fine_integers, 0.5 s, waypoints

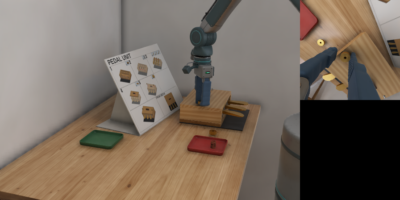R 309 500 95, 0 -1 -100, 80 60 -1, 36. Base. Camera -1160 123 561, 89 35 -30, 38 -93 2
30931,49982,9474,14100,28051,-174,3636,0,0,0

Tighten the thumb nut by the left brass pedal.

30981,50489,9707,12375,28856,-203,3636,-5,-3,1
